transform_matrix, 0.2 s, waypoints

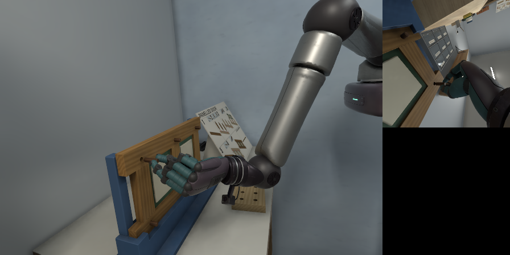R 591 500 230, 89 8 46, 0 98 -17, 0, tips 15 37 124, 16 58 125, 7 45 64, -10 43 57, -22 41 52. Base. Camera 367 836 377, 39 -90 -21, -92 -38 -9
matrix: 0.462 0.001 0.887 0.591 -0.155 0.985 0.079 0.500 -0.873 -0.174 0.455 0.230; gripper: 0.000; thumb: 0.015 0.037 0.124; index: 0.016 0.058 0.125; middle: 0.007 0.045 0.064; ring: -0.010 0.043 0.057; little: -0.022 0.041 0.052
base: 0.000 0.000 0.000

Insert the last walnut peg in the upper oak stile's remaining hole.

matrix: 0.441 -0.012 0.897 0.592 -0.152 0.985 0.087 0.499 -0.885 -0.175 0.432 0.230; thumb: 0.016 0.044 0.122; index: 0.017 0.051 0.123; little: -0.021 0.041 0.052
